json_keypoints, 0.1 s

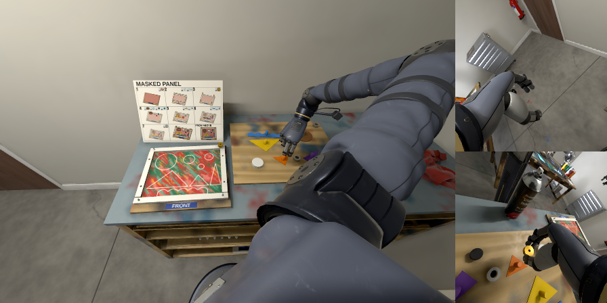R 233 -562 980, 0 -1 -100, -11 99 -1, 19, tips 15 29 124, 24 63 125, 6 64 125, -10 42 56, -22 42 51. L 541 404 1184, -7 -3 -100, -85 -52 7, 52, tips 15 -13 124, 24 -80 125, 6 -80 125, -10 -40 66, -21 -40 59. Base. Head -46 49. Camera 103 -55 1498, 46 -47 -75, -72 -70 0
{"right": {"points": [232.7, -561.7, 1099.7, 235.1, -582.0, 979.9, 230.6, -542.9, 979.6], "thumb": [15.4, 29.4, 124.1], "index": [24.0, 63.4, 125.3], "middle": [6.4, 64.0, 125.4], "ring": [-10.1, 42.1, 56.1], "little": [-21.8, 41.7, 50.8]}, "left": {"points": [548.6, 408.0, 1303.2, 510.1, 385.3, 1186.2, 571.0, 422.8, 1180.9], "thumb": [14.7, -13.5, 124.1], "index": [23.5, -80.4, 125.4], "middle": [6.2, -80.0, 125.1], "ring": [-10.3, -39.9, 65.9], "little": [-21.2, -39.5, 59.3]}, "base": [0.0, 0.0, 0.000], "head": [-0.802, 0.855]}

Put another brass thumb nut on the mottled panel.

{"right": {"points": [296.5, -549.9, 1103.9, 295.4, -562.9, 984.0, 297.7, -538.3, 983.8], "thumb": [15.4, 37.8, 122.0], "index": [23.0, 60.0, 124.4], "middle": [6.3, 58.4, 123.5], "ring": [-10.2, 42.3, 55.8], "little": [-21.4, 41.3, 51.3]}, "left": {"points": [549.9, 406.8, 1303.1, 511.3, 384.2, 1186.1, 572.1, 421.6, 1180.7], "thumb": [14.8, -13.2, 124.2], "index": [23.5, -80.5, 125.5], "ring": [-10.4, -40.1, 65.5], "little": [-21.1, -39.8, 59.2]}, "head": [-0.800, 0.855]}
